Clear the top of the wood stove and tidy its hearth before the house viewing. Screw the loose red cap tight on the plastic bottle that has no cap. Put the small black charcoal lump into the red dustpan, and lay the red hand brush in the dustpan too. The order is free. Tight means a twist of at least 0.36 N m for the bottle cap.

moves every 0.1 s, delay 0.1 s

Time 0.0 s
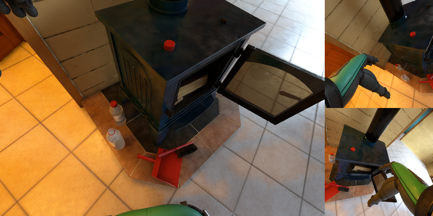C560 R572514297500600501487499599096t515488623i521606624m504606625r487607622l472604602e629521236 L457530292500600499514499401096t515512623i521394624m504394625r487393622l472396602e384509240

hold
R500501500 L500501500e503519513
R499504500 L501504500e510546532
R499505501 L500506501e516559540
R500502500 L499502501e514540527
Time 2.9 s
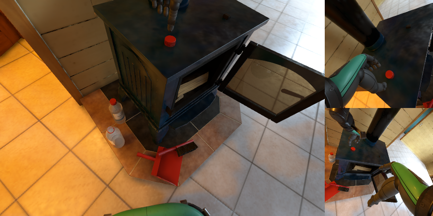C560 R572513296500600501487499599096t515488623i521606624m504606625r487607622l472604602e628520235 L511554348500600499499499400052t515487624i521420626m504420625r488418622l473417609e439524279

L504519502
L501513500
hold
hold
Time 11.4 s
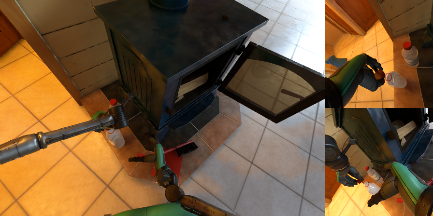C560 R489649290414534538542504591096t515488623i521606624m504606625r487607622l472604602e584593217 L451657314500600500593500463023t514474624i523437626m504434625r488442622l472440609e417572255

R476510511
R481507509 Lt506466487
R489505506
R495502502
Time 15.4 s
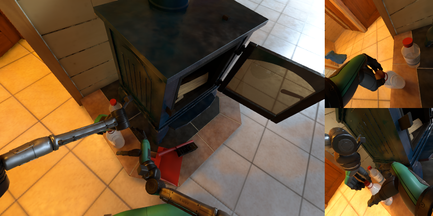C560 R477654297416534541544500590096t515488623i521606624m504606625r487607622l472604602e570598222 L450666316500600500595500469023t515474624i523437626m504434625r488442622l472440609e423575254

L501500500500503500500
L502500499500507500500
L501501499i497522491m501514494
L500501499500498500500
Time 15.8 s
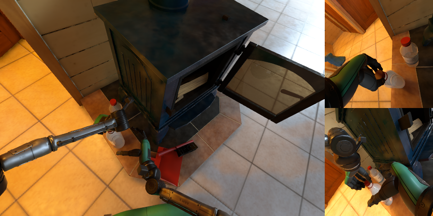C560 R477654297416534541544500590096t515488623i521606624m504606625r487607622l472604602e570598222 L451666315500600500593500463023t515474624i523437626m504434625r488442622l472440609e422575254

L500502500500491500500
L500501501500489500500
L500501500t503472491i499518494m501512495
L500502499500502501500t502476493i500516495m501511496
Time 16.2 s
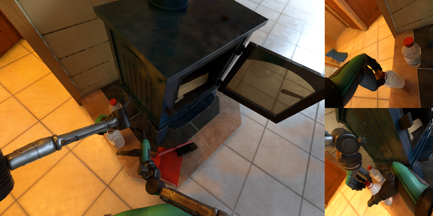C560 R477654297416534541544500590096t515488623i521606624m504606625r487607622l472604602e570598222 L451666316500600500596500473024t516475624i520437626m504435625r488442622l472440609e425576254

L500500500500500500500
Lt502471490i500518493m501511495
hold
hold
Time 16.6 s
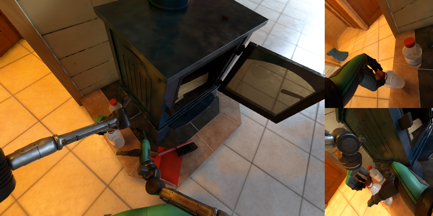C560 R477654297416534541544500590096t515488623i521606624m504606625r487607622l472604602e570598222 L451666316500600500597500474024t516476624i522438626m504435625r488442622l472440609e425576254

Li498517494
hold
hold
L500500500500504500500
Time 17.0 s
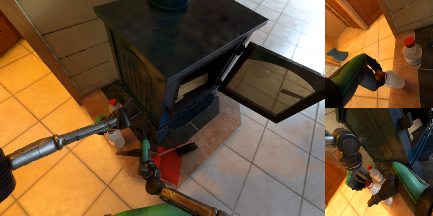C560 R477654297416534541544500590096t515488623i521606624m504606625r487607622l472604602e570598222 L451666316500600500597500474024t515476624i521437626m504435625r488442622l472440609e425576254

L500500499500509500500
L500500499500513500500
L500500499500515500500
L500500499500509500500
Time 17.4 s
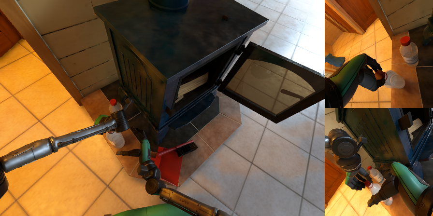C560 R477654297416534541544500590096t515488623i521606624m504606625r487607622l472604602e570598222 L451667315500600500592500461024t515476624i520437626m504435625r488442622l472440609e423576254

L500499500500498500500
L500500500500490500500
L499501500500487500500
L499501500500493500500
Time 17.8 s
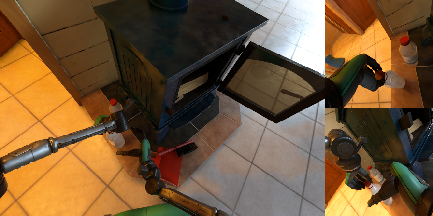C560 R477654297416534541544500590096t515488623i521606624m504606625r487607622l472604602e570598222 L451667315500600500593500464024t515476624i520437626m504435625r488442622l472440609e422576253

L500500500500501500500
L500500500500505500500
hold
hold
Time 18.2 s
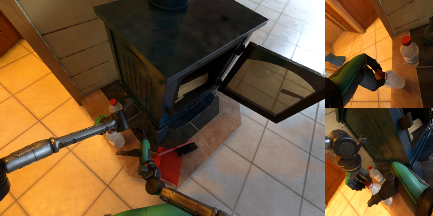C560 R477654297416534541544500590096t515488623i521606624m504606625r487607622l472604602e570598222 L450667315500600500593500465024t515476624i520437626m504435625r488442622l472440609e423576253

hold
L501501500
L501503500
L501504499501501500500
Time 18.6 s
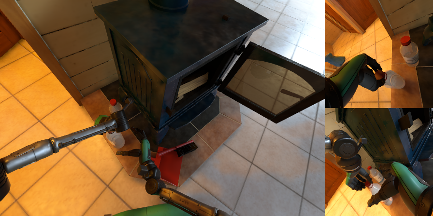C560 R477654297416534541544500590096t515488623i521606624m504606625r487607622l472604602e570598222 L451667315500600500593500464024t515476624i520437626m504435625r488442622l472440609e423576253

L500504499
L499503500500500500500
L500503500
L500503500
